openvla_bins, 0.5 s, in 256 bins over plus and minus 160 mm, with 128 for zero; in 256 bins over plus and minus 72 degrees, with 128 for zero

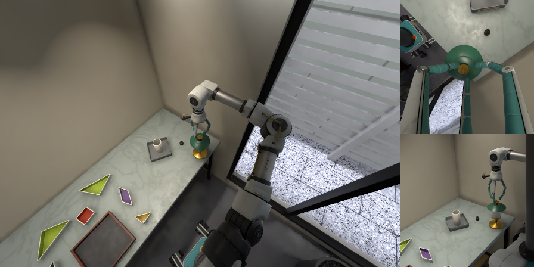R -9 5 931, 0 59 81, 28 -78 56, 46, tips 0 -30 199, 25 15 200, -25 15 200. Base. Camera 976, 0 -58 -81

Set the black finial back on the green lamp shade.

71 101 176 128 110 103 71 128 129 128 128 128 128 128 128 128 128 128 128
